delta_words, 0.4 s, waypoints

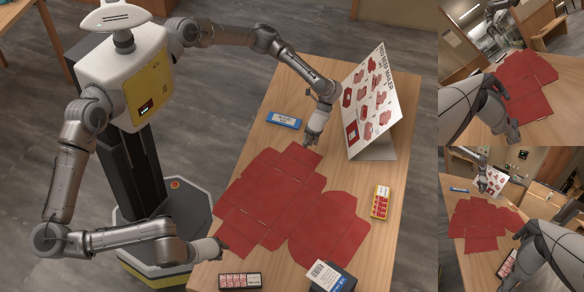R -108 1407 688, 1 97 23, 96 -7 26, 72, tips 9 -10 133, 16 109 135, 7 47 80, -11 44 71. L 280 1532 1225, -9 99 -10, 45 13 88, 28, tips 15 -20 122, 17 -81 123, 7 -47 80, -11 -44 71. Base. Camera 1592, -4 78 62, 100 5 0

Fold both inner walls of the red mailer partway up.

R right 61 down 107 away 100 tipnear 6 ccw 18 tipright 6 open 1t500500500i501503499m500500500r500500500 L right 0 tipaway 0 open 1t500500500i500500500r500500500 B500500500
